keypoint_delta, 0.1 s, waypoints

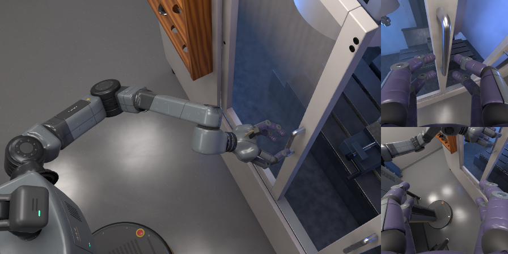R -36 1130 88, -18 61 77, 97 24 4, 151, tips 22 -87 176, 22 87 176, -22 87 176, -22 -87 176. L 206 1264 485, 86 50 12, 14 0 -99, 40, tips 22 30 176, 22 -30 176, -22 -30 176, -22 30 176. Camera 2626, -5 91 40, 100 6 0

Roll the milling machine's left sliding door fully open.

R500500500 L512507501499500509502501491t500495500i500504500m500503500r500497500
